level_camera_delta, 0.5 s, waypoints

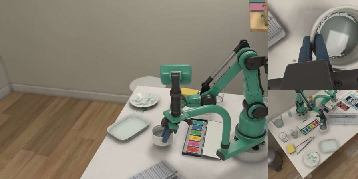R 62 747 893, -34 94 1, -14 -7 99, 7. Camera 819, -4 50 87, 100 8 0

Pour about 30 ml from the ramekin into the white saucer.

R465481597500521501493
